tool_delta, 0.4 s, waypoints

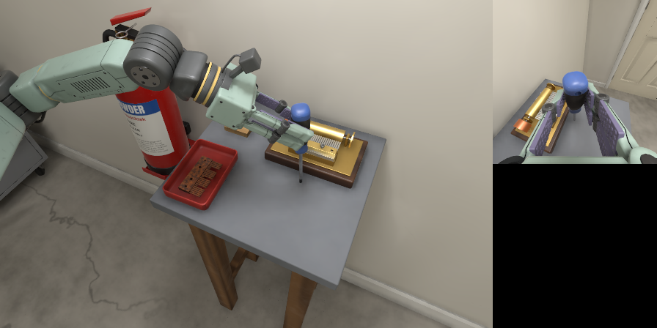R 64 389 385, 86 51 -11, -12 0 -99, 33. Base. Camera 547, -4 78 62, 100 5 0

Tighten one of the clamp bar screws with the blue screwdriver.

R500501503500448499494 B500500500
